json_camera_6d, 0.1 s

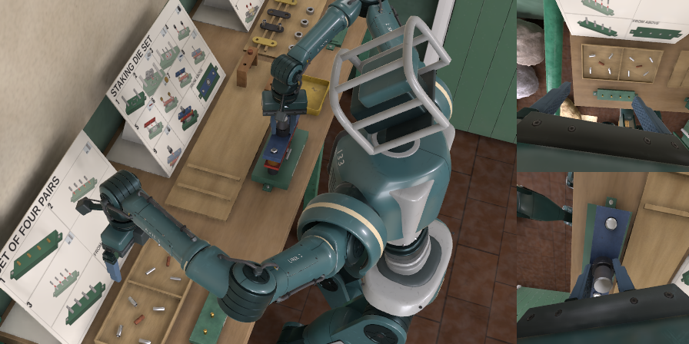R 63 -114 2018, -2 63 78, -100 4 -7, 35. L -256 166 1572, -2 63 77, 46 -68 57, 110. Base. Camera 1608, 2 -63 -77
{"right": {"position": [0.063, -0.114, 2.018], "rotation": [0.076, 0.775, -0.628, -0.997, 0.044, -0.065], "gripper": 0.035}, "left": {"position": [-0.256, 0.166, 1.572], "rotation": [-0.887, -0.370, 0.277, 0.461, -0.679, 0.571], "gripper": 0.110}, "base": [0.000, 0.000, 0.000]}

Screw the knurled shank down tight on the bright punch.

{"right": {"position": [0.063, -0.114, 2.018], "rotation": [-0.369, 0.716, -0.593, -0.929, -0.304, 0.211], "gripper": 0.026}, "left": {"position": [-0.256, 0.166, 1.572], "rotation": [-0.887, -0.370, 0.277, 0.461, -0.679, 0.571], "gripper": 0.110}, "base": [0.000, 0.000, 0.000]}
